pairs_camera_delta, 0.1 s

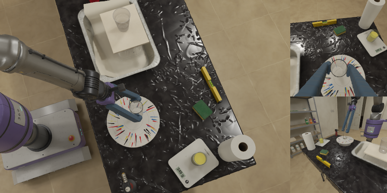R -44 55 1287, 37 23 90, 5 96 -27, 64. Camera 1479, 0 -27 -96

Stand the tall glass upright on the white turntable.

position x=-20 y=+29 z=+3 rotation rx=-0.5 ry=+0.2 rz=+2.5 grip=-10
